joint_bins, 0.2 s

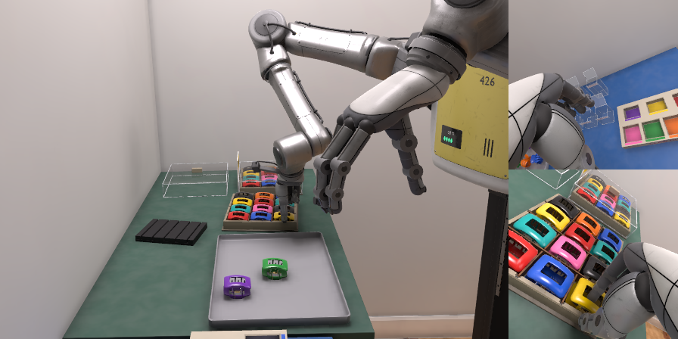R joints 95 66 -137 141 72 -76 -152, 379 -376 43, 3 2 -100, -43 -90 -3, 9, tips 16 34 134, 17 68 135, 7 49 68, -11 46 61. L joints 51 74 -21 132 71 -97 60, 567 318 365, 0 0 -100, -100 0 0, 104, tips 9 10 133, 25 -112 135, 7 -113 135, -11 -113 131. Torso joints 683. Base. Camera 887 803 566, -32 -90 -29, -94 35 -2

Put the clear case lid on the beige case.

127 129 130 128 128 127 127 21 128 127 128 128 128 128 128 128 131 128 128 131 128 128 128 128 128 128 128 255 128 128 128 128 128 128 128 128 128 128 128 128 128 128 128 128
